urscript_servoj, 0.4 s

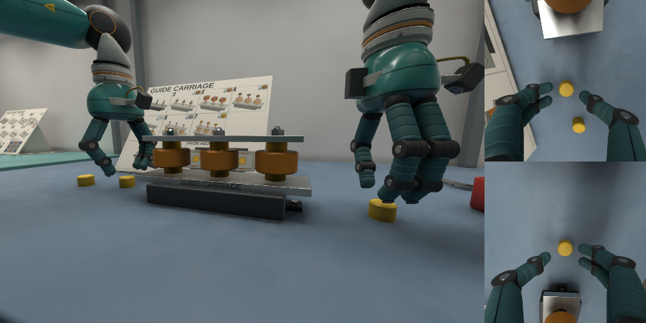R joints 128 59 -86 116 -73 82 75, 425 -81 44, -4 -1 -100, -99 -14 4, 41, tips 0 -31 145, 12 27 146, -12 28 146. L joints 96 99 -60 119 -79 86 -145, 445 339 44, 4 -1 -100, -98 18 -4, 40, tips 0 30 145, 12 -27 146, -12 -27 146. Torso joints 368. Base. Camera 182 26 100, 95 27 -14, 27 -96 0
servoj([2.2393, 1.0254, -1.5027, 2.0192, -1.2812, 1.4373, 1.3054]) # right
rq_move(172) # right
set_thumb([0.000, -0.031, 0.145]) # right
set_index([0.012, 0.027, 0.146]) # right
set_middle([-0.012, 0.028, 0.146]) # right
servoj([1.6717, 1.7315, -1.0544, 2.0753, -1.3749, 1.5020, -2.5353]) # left
rq_move(174) # left
set_thumb([0.000, 0.030, 0.145]) # left
set_index([0.012, -0.027, 0.146]) # left
set_middle([-0.012, -0.027, 0.146]) # left
set_torso([0.368])
set_base([0.000, 0.000, 0.0000])

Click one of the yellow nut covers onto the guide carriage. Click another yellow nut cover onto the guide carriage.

servoj([2.2373, 1.0262, -1.5036, 2.0199, -1.2834, 1.4360, 1.3048]) # right
rq_move(162) # right
set_thumb([0.000, -0.030, 0.145]) # right
set_index([0.012, 0.029, 0.147]) # right
set_middle([-0.012, 0.029, 0.147]) # right
servoj([1.6678, 1.7306, -1.0558, 2.0763, -1.3783, 1.4977, -2.5347]) # left
rq_move(161) # left
set_thumb([0.000, 0.031, 0.146]) # left
set_index([0.012, -0.029, 0.147]) # left
set_middle([-0.012, -0.029, 0.147]) # left
